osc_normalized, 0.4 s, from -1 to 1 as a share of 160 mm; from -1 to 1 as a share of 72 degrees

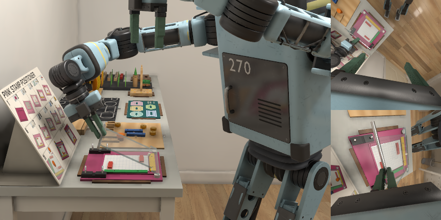R 461 -251 928, -43 24 -87, -76 43 49, 9. L 430 -43 1228, 0 0 -100, 0 100 0, 110. Base. Camera 978 879 1325, -54 -81 -25, -84 55 4

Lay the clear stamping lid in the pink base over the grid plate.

[0.067, -0.043, -0.295, 0.000, 0.000, 0.000, 0.99, 0.000, 0.000, 0.000, 0.000, 0.000, 0.000, -1.00, 0.000, 0.000, 0.000]
